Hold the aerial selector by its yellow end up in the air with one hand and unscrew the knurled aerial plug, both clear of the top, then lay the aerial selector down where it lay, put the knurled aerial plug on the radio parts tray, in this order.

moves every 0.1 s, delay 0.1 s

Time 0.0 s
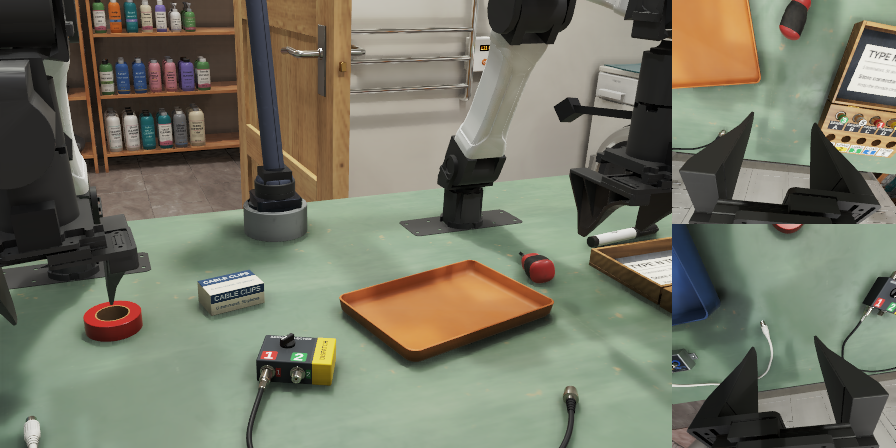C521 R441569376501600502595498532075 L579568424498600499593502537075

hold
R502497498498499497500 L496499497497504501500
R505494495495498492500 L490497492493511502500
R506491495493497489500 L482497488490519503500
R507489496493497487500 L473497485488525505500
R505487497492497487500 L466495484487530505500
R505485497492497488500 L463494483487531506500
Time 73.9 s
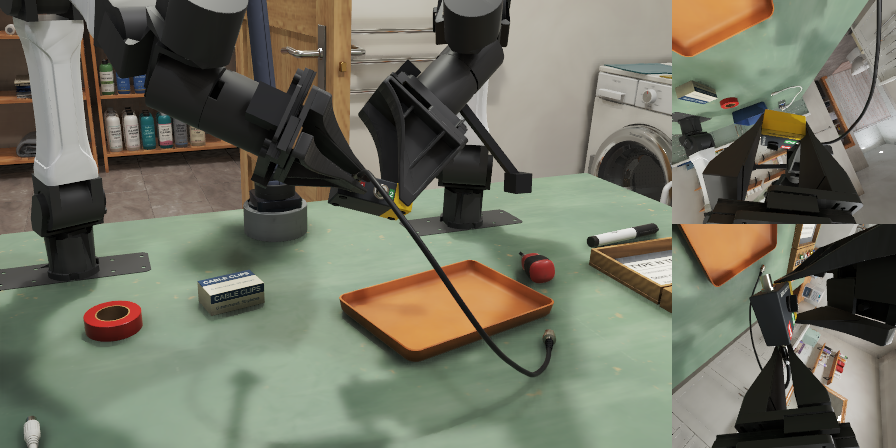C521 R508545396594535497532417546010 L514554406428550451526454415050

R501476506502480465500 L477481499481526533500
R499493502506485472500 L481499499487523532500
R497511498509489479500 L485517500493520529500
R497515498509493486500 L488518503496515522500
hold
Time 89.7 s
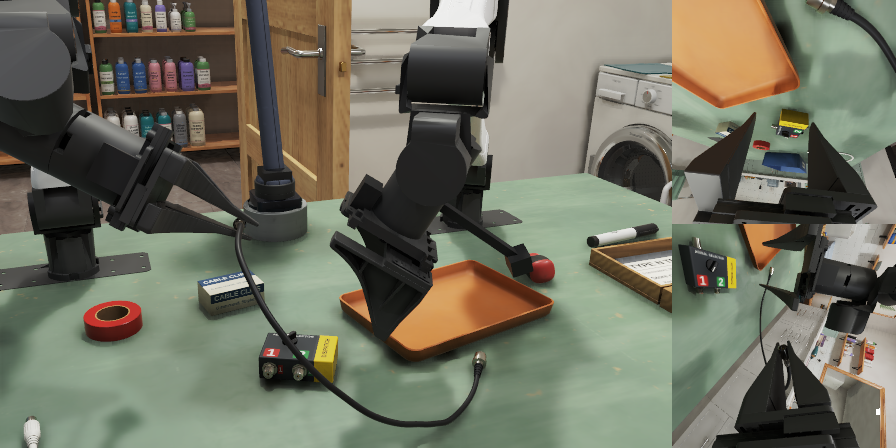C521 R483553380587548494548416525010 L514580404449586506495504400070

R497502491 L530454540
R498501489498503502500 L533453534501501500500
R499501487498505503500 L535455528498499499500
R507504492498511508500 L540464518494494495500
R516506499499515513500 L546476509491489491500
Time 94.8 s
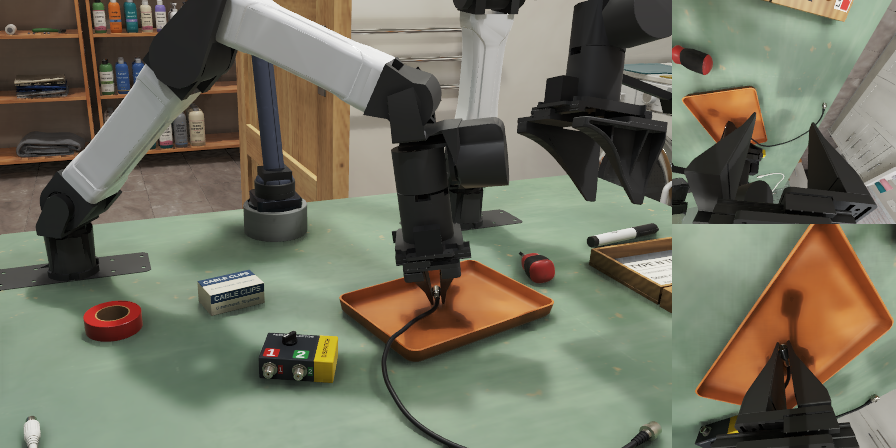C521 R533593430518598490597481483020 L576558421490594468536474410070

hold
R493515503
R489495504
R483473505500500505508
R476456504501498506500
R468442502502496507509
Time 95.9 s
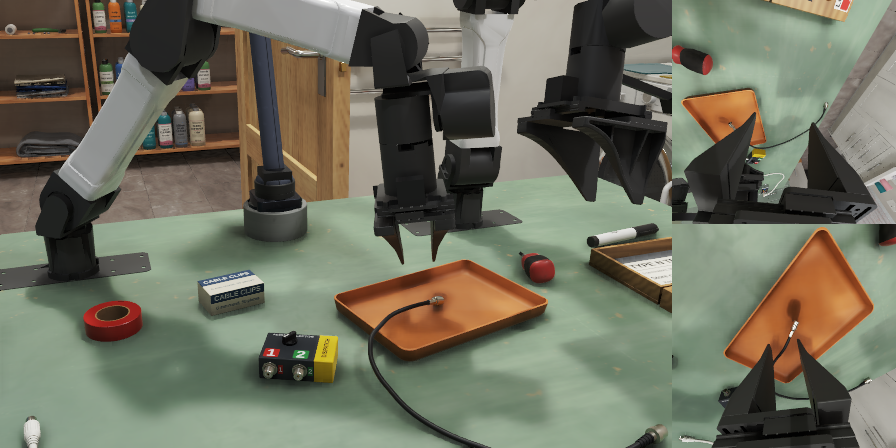C521 R523575426516598491597483486033 L576558421490594468536474410070

R437467473502496502500
R447473479502498502500
R459476484502500500500
R473481491501501499500
hold
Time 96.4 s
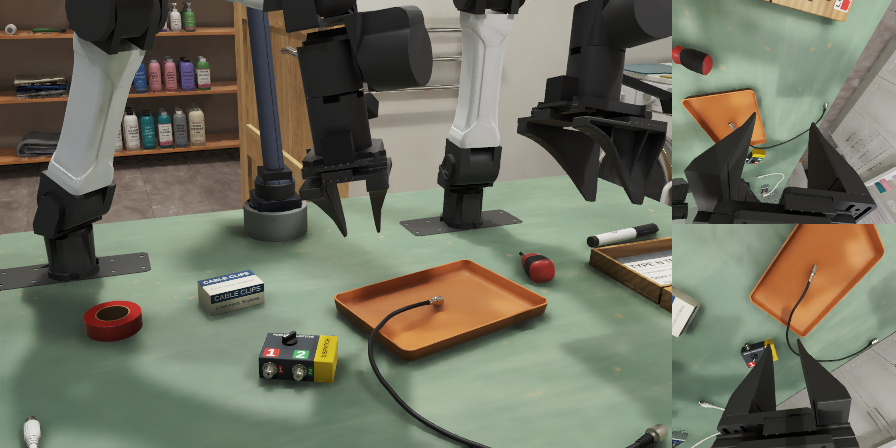C521 R505564413516598490597482483033 L576558421490594468536474410070

hold
R491494506502498500500
hold
hold
hold
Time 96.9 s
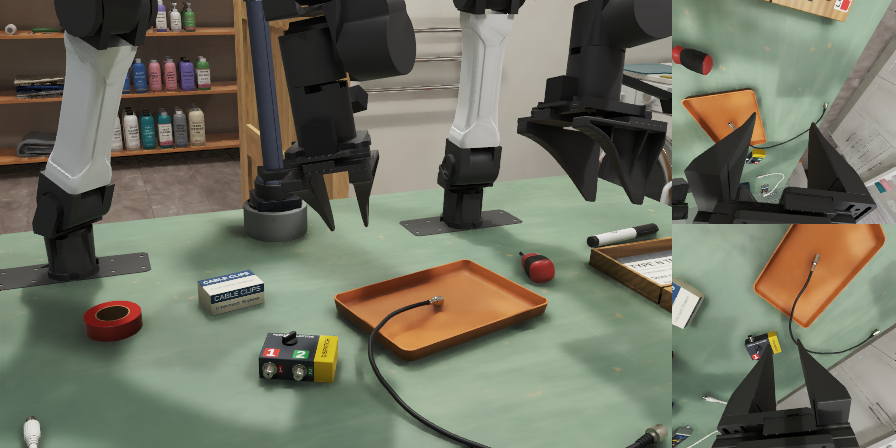C521 R504563412516598489597482482033 L576558421490594468536474410070

hold
hold
hold
hold
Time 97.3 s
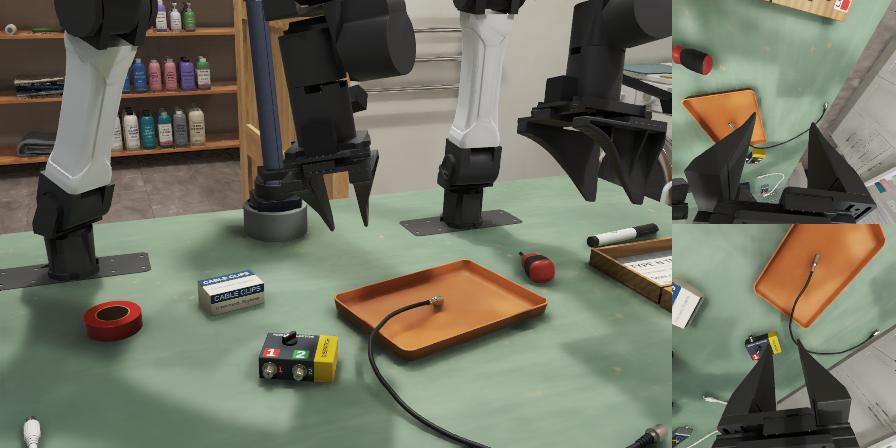C521 R504563412516598490597482483033 L576558421490594468536474410070

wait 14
R493494505
done
